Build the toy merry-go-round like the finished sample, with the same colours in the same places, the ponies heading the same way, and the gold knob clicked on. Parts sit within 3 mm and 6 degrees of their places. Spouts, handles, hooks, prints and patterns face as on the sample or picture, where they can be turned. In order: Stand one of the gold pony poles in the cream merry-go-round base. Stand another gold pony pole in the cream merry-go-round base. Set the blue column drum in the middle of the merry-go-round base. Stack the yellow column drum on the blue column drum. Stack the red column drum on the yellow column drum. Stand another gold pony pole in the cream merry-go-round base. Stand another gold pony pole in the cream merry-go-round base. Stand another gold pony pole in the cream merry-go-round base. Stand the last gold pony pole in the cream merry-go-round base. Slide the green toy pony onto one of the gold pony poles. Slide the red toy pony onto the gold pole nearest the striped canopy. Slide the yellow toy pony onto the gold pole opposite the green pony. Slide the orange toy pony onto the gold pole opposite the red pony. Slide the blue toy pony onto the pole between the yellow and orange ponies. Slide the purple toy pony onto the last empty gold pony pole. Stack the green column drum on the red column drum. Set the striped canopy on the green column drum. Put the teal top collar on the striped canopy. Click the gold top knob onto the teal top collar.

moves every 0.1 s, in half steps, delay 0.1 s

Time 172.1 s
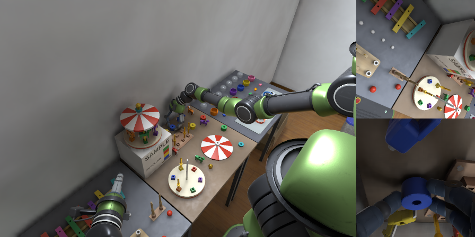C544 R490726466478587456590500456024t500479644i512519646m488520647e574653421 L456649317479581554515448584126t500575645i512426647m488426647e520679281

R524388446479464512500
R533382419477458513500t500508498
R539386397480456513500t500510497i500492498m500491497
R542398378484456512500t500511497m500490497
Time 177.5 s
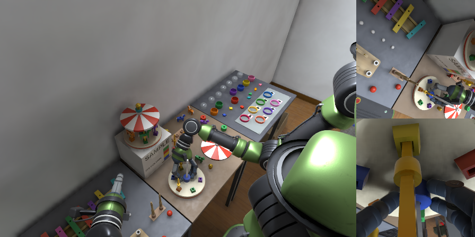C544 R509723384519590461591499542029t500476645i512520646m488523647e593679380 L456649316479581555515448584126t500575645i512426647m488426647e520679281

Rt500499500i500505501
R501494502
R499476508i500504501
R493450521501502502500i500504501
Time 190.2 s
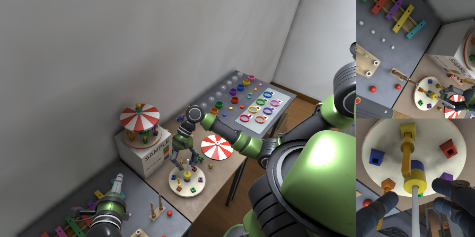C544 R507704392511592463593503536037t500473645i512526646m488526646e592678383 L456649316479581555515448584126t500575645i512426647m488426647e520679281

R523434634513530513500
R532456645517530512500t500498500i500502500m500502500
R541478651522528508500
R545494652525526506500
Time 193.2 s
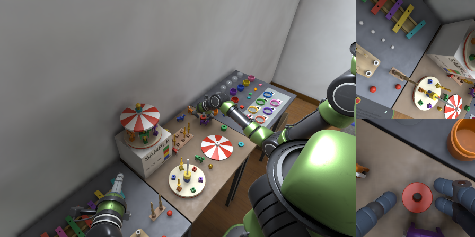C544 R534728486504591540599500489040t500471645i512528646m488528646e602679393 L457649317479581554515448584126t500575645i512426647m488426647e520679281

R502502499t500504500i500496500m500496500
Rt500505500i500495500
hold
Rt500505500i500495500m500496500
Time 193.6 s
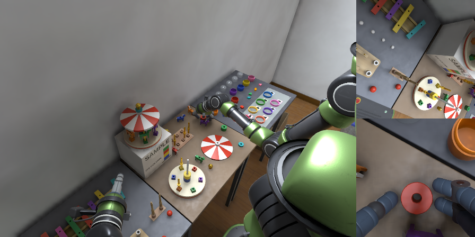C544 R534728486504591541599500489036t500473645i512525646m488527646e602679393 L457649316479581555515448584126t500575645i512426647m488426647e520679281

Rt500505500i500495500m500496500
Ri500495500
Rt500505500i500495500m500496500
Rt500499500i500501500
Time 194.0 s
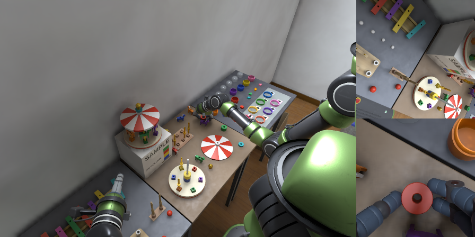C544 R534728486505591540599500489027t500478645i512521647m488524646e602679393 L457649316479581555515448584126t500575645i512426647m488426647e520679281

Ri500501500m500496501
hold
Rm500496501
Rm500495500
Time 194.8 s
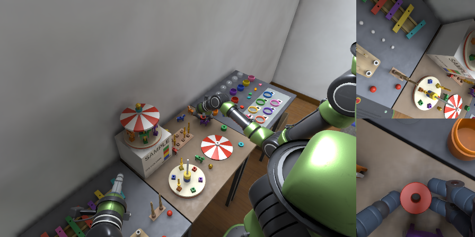C544 R534728486505591540599500489028t500477645i512521647m488521647e602679393 L457649316479581555515448584126t500575645i512426647m488426647e520679281

Rt500514496i500490497m500490497
Rt500512496m500489497
hold
hold
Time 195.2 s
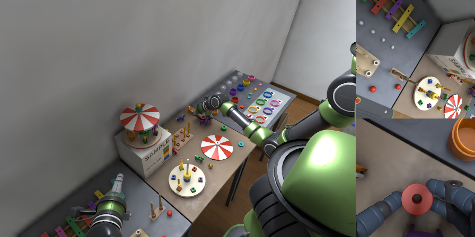C544 R534728486504591540599500489023t500480644i512519646m488521646e602679393 L457649316479581555515448584126t500575645i512426647m488426647e520679281

R502484499
R502464496497498500500
R502434486494492499500t500509498i500492498m500491498
R502408470490484497500t500507498i500494498m500492498
R499392440489480496500
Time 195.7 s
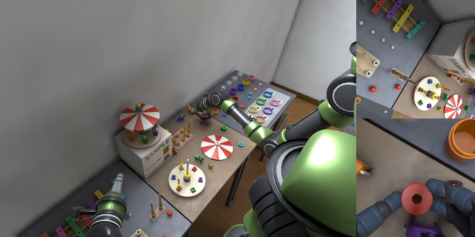C544 R534721484503592538600499493024t500479645i512519646m488521646e602679393 L456649317479581554515448584126t500575645i512426647m488426647e520679281

R494386411489476496500
R486394384489478496500t500509497i500493498m500491498
R477408366492480496500t500511496i500492497m500490497
R471422355493482498500i500491497
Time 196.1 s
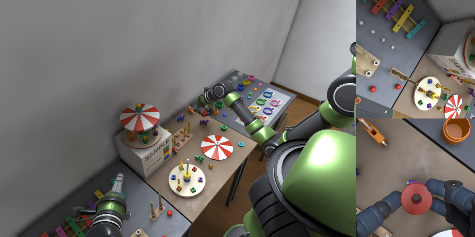C544 R533706471501594534600497504024t500479645i512519646m488520647e602679391 L457649317479581554515448584126t500575645i512426647m488426647e520679281

R468432348496484498500
R465440345497486500500
R463446341500488500500
R462452340500490500500
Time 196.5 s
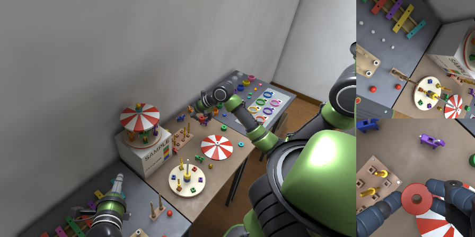C544 R527695448499594533599497512023t500479645i512519646m488520647e604681384 L457649316479581554515448584126t500575645i512426647m488426647e520679281

R461456338500492500500
R459458339501492502500
R459462339501492502500
R459466339504492502500
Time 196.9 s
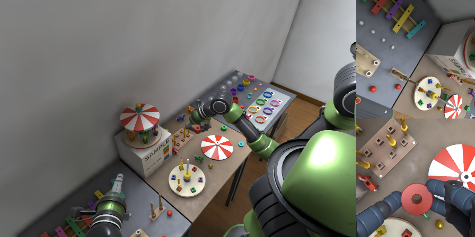C544 R519687420497594534598497518023t500479645i512519646m488520647e604682376 L456649316479581554515448584126t500575645i512426647m488426647e520679281

R459468339504492502500
R460474344504490502500t500507498i500494499m500492498
R463480354504490502500t500508497i500493498m500491497
R470492379504490502500t500507498i500494498m500492497
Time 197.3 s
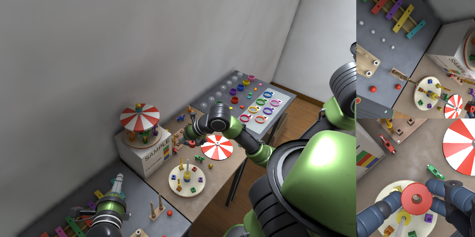C544 R513683398495593536598497522024t500479645i512519646m488521647e602682372 L456649316479581554515448584126t500575645i512426647m488426647e520679281

R477502409505492504500i500494498m500492498
R487506444m500493498
hold
hold
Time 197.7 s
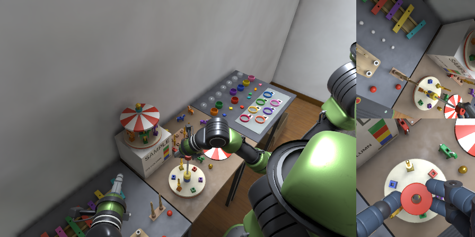C544 R509683383493592539597497525024t500479645i512519646m488520646e601682368 L456649316479581555515448584126t500575645i512426647m488426647e520679281

hold
hold
R503504500498498497500
R503510500496498495500
R503516500
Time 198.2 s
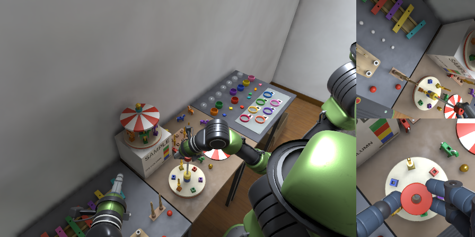C544 R509684383493592538597497526024t500479645i512519646m488520646e601682368 L456649316479581555515448584126t500575645i512426647m488426647e520679281

R503520500
R503528500
R503538500
R503550500
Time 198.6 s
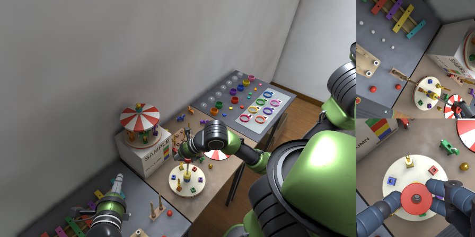C544 R509687383494593537596495526024t500479645i512519646m488520646e601682369 L456649316479581555515448584126t500575645i512426647m488426647e520679281

R503558500
R503562500
R503564500
R504566499
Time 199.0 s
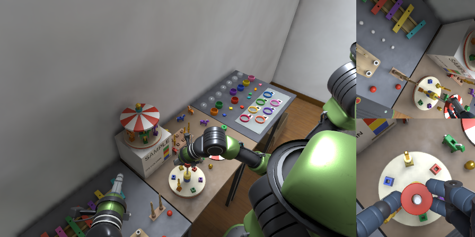C544 R509695383494593537596495526024t500479645i512519646m488520646e606683369 L456649316479581555515448584126t500575645i512426647m488426647e520679281

R502566499
R502562499
R502556499
R503544500
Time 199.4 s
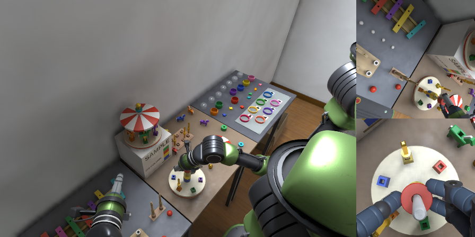C544 R509707383494593537596495526024t500479645i512519646m488521646e611683369 L456649316479581555515448584126t500575645i512426647m488426647e520679281

R503534500
hold
hold
R502502499
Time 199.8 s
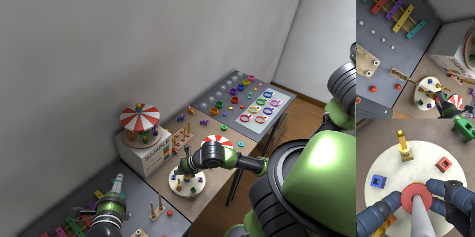C544 R509712383494593537596495526024t500479645i512519646m488520646e612683369 L456649316479581555515448584126t500575645i512426647m488426647e520679281

Ri500493498m500492498
Rt500509497m500491497
Rt500510497i500491497m500490497
Rt500508498i500493498m500492498
Rt500503499i500498499m500497499
Rt500499500i500501500m500501500
Rt500497500i500502500m500502500
R503500500t500496500i500503500m500503500
Ri500503500m500503500
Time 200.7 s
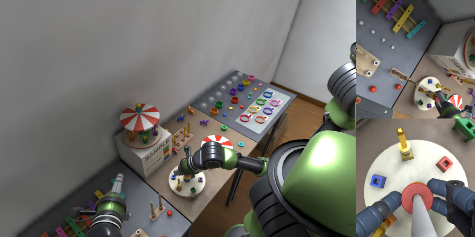C544 R509712383494593537596496526028t500477645i512521646m488522647e612683369 L456649316479581555515448584126t500575645i512426647m488426647e520679281

hold
Ri500503500m500502500
R502494499t500499500
R503476490t500499501m500501500
R505456484
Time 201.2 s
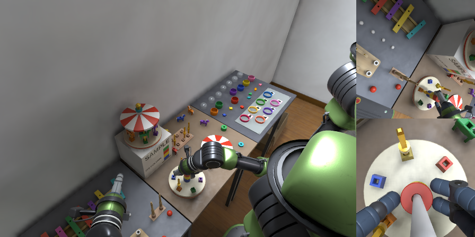C544 R509712383494593537596496526034t500474645i512525646m488525647e612683369 L456649316479581555515448584126t500575645i512426647m488426647e520679281

R506442488498500497500t500499501
R505438504492502493500t500499500i500501500
R503444540490504490500
R504454580486506488500
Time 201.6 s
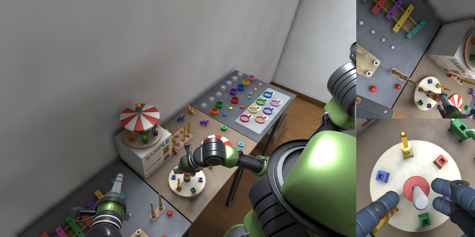C544 R509705381495593536596495526035t500473646i512525646m488526647e610683369 L456649316479581555515448584126t500575645i512426647m488426647e520679281

R504468619484506489500
R503478644483504491500
R504486659483504491500
R503492664482504493500t500504500i500497500m500496500
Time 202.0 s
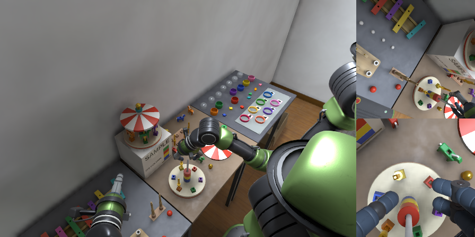C544 R510699396502596528597491524036t500473645i512526646m488526647e602682372 L456649316479581555515448584126t500575645i512426647m488426647e520679281

R505498666482504493500t500505500i500491500m500495500
R506502668484504495500i500496500m500495500
R506506668485504497500t500505500i500496500m500495500
R507512666483504498500t500505500i500496500m500495500
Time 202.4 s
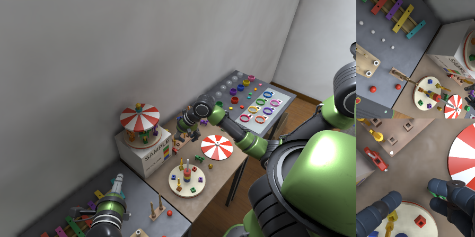C544 R510699425507598517597490523027t500477645i512520646m488521647e592678385 L456649316479581555515448584126t500575645i512426647m488426647e520679281

R510518659482504499500t500501500i500500501m500499500
R510522647482504499500t500504499i500496500m500496499
R508526615483502501500t500502500i500498500m500498500
R507524581487502503500t500505499i500496499m500496499
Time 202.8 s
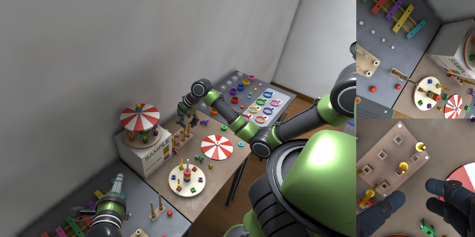C544 R511701447508599508597490522021t500480645i512519647m488518647e587674396 L456649316479581555515448584126t500575645i512426647m488426647e520679281

R506518546t500508497i500494498m500493498
Rt500499500i500499500m500501500
Rt500497501i500501501m500502501
hold
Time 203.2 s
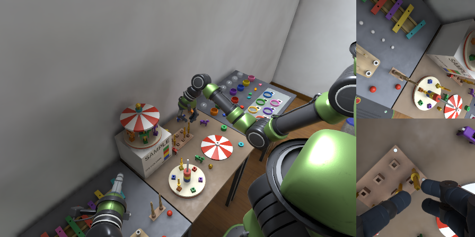C544 R511705457507600502597493522010t500487643i512514645m488513645e585670402 L457649317479581554515448584126t500575645i512426647m488426647e520679281

hold
R502516499500508500500i500501500
R502536499498514501500
R502560499497514500500
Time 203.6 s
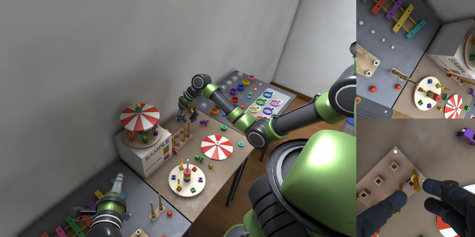C544 R511705458507600502598493521017t500482645i512516647m488516647e585670402 L457649316479581555515448584126t500575645i512426647m488426647e520679281

R503574500
R503572500500504500500
R503560500
R503538500
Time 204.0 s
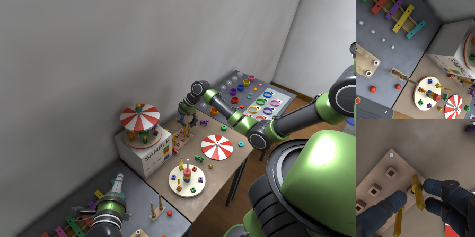C544 R511716457507600500599493515017t500482645i512517647m488516647e587671401 L457649316479581554515448584126t500575645i512426647m488426647e520679281

hold
R502506499
Rt500504500i500496500m500496500
Ri500495500m500495500
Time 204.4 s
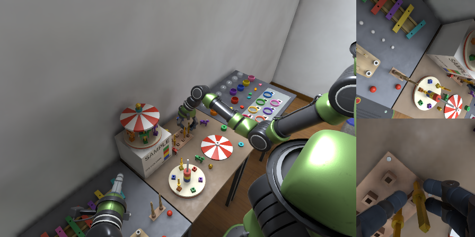C544 R511720458507600501599493515017t500482645i512517647m488516647e587672400 L457649317479581554515448584126t500575645i512426647m488426647e520679281

Rt500504500i500495500m500495500
Rt500504500i500495500m500495500
Rt500504500i500495500m500495500
Rt500504500i500495500m500495500
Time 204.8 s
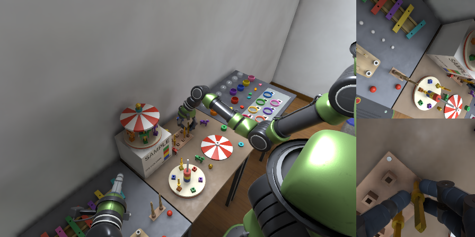C544 R511720457507600501599493515007t500487645i512511647m488511647e587672400 L457649317479581554515448584126t500575645i512426647m488426647e520679281

Rt500501500i500499500m500499500
Rt500503498i500497498m500497498
Rt500507497i500495497m500495497
Rt500509496i500493497m500493497
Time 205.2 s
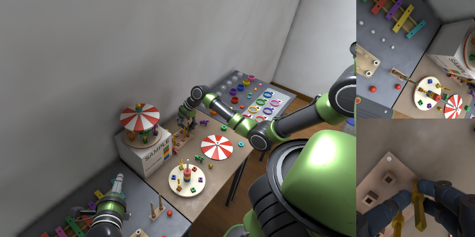C544 R511720457507600501599493515006t500487646i512510647m488510647e587672400 L457649316479581555515448584126t500575645i512426647m488426647e520679281

hold
hold
R503482500
R504466499i500493497
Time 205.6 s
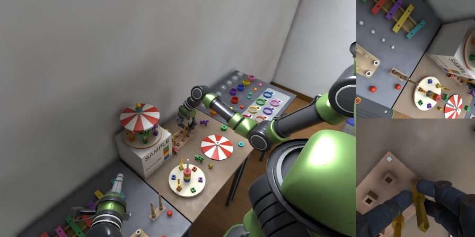C544 R511720457507600501599493515003t500489645i512510647m488508646e587672400 L457649317479581554515448584126t500575645i512426647m488426647e520679281

R509444495498496504500
R521430488495490506500
R547428469491482512500
R570434446488476514500
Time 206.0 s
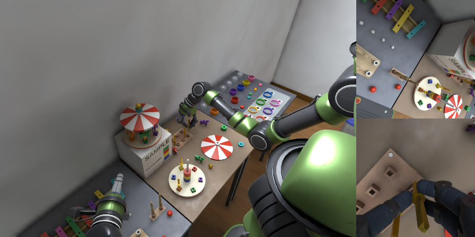C544 R512714457506600500598494517003t500489645i512510646m488508646e588672401 L456649317479581554515448584126t500575645i512426647m488426647e520679281

R585450411488470514500
R589466383491468515500
R576482357493470511500
R559494341496472508500
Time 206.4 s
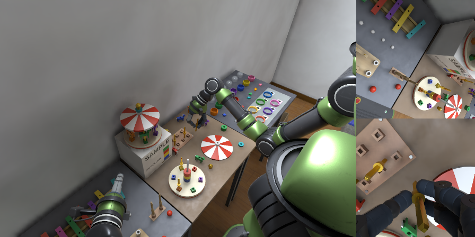C544 R523705446498600495595503531003t500489645i512510646m488508646e597677394 L457649317479581554515448584126t500575645i512426647m488426647e520679281

R534502332500474503500
R515506327503474500500
R496510326506476498500
R485512327508478497500
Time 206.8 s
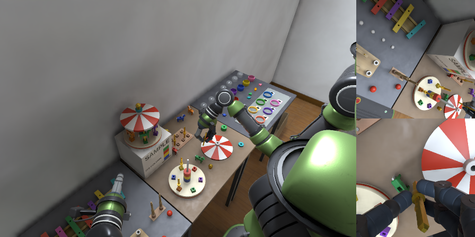C544 R530704420496600495589506544003t500489645i512510646m488508646e609682379 L457649316479581554515448584126t500575645i512426647m488426647e520679281

R477516333509478495500
R473520344508478494500
R475526373509478493500
R480528406509480493500
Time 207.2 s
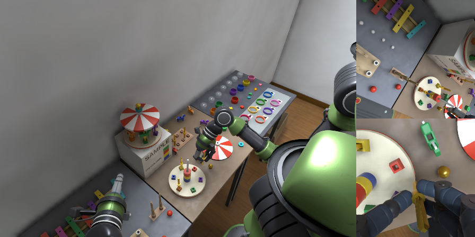C544 R527707394499600500583501555003t500489645i512510646m488508646e615684371 L457649316479581554515448584126t500575645i512426647m488426647e520679281

R490522445506486495500
R496512472
hold
hold
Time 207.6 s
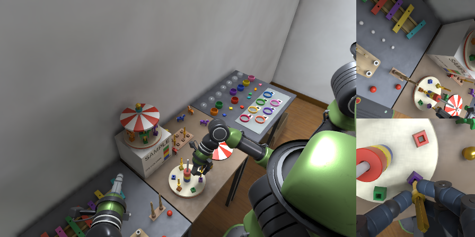C544 R524711382502600504578496562003t500489645i512510646m488508646e615684370 L456649316479581555515448584126t500575645i512426647m488426647e520679281

hold
R502502499500496497500
R502504499502494496500
R502506499501492494500
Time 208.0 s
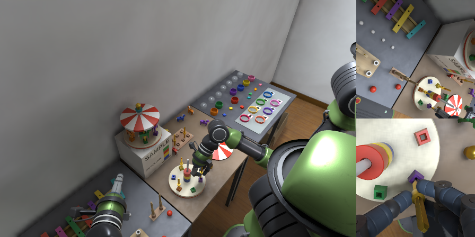C544 R524711382503600504577495563003t500489645i512510646m488508646e615684370 L456649316479581555515448584126t500575645i512426647m488426647e520679281

R502510499501492494500
R503514500500494497500
R503516500
R503518500
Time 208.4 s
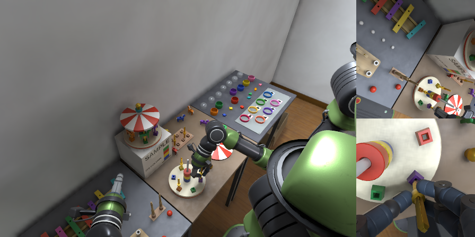C544 R524713382505600505575493566003t500489645i512510646m488508646e614683371 L456649316479581555515448584126t500575645i512426647m488426647e520679281

R503520500
R503520500
R504520499
hold
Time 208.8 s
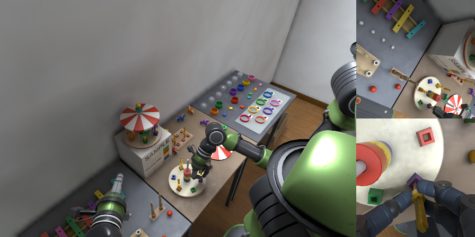C544 R524716382505600505575493566003t500489645i512509646m488508646e614684371 L457649316479581555515448584126t500575645i512426647m488426647e520679281

hold
R502504499
hold
hold
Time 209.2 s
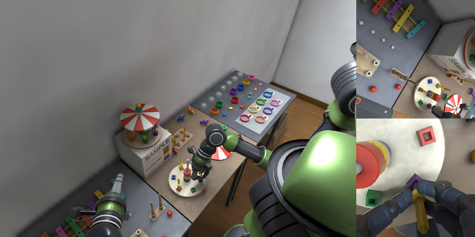C544 R524717382505600505575493566003t500489645i512509646m488508646e615684370 L456649316479581555515448584126t500575645i512426647m488426647e520679281

hold
Rt500503499i500496499m500498499
Rt500499500i500499500m500500501
Rt500498500i500501500m500502500
Rt500497500i500503500m500503500
Rt500496500i500504500m500504500
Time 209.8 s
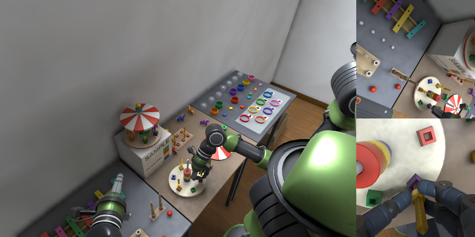C544 R524717382505600505575493566006t500487645i512511646m488509646e615684370 L456649316479581555515448584126t500575645i512426647m488426647e520679281

Rt500494500i500507500m500509500
Ri500508500m500509500
Rt500497501i500505500m500506500
hold
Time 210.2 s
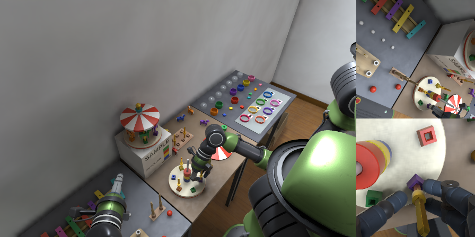C544 R524717381505600505575493566018t500482645i512517646m488517646e615684370 L456649316479581555515448584126t500575645i512426647m488426647e520679281

hold
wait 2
R501470502
R501440502t500499500
R501406504
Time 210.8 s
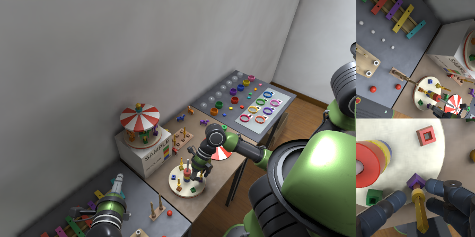C544 R524714382505600505574493566020t500481646i512518646m488518646e614684371 L456649316479581555515448584126t500575645i512426647m488426647e520679281

R502388509499502498500
R499386528495504496500
R497398555494508495500
R491418593492510493500
